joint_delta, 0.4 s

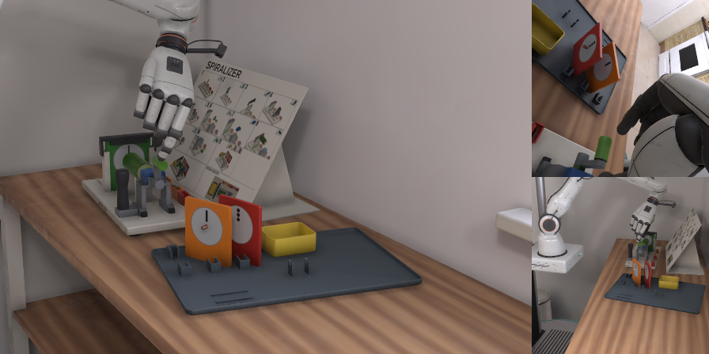R joints -20 30 80 -64 124 74, 556 111 1002, -28 13 -95, -20 -98 -8, 38, tips 21 25 176, 22 107 178, 9 62 105, -14 57 94, -30 55 84. Torso joints 497. Base. Camera 9 -1522 1450, 42 86 -29, 90 -43 2

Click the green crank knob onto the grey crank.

R453481545449441497499t500500500m500500500r500500500l500500500 B500500500
